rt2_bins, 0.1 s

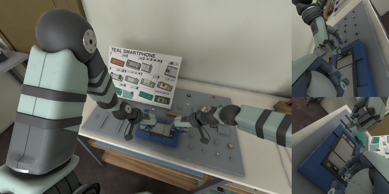R 462 -2 58, -2 0 -100, 3 100 0, 5, tips 15 27 90, 15 52 92, 6 36 62, -8 34 56. L 407 123 91, 3 -3 -100, -60 80 -4, 0, tips 18 -37 67, 15 -40 104, 5 -36 62, -8 -33 56. Base. Head 22 48. Camera 128 31 643, 62 25 -74, 37 -93 0

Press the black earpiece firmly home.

0 133 111 127 127 127 122 239 128 128 128 128 128 128 128 128 128 128 128 128 134 115 127 122 123 128 255 128 128 128 128 128 128 128 128 128 128 128 128 128 128 128 128 128
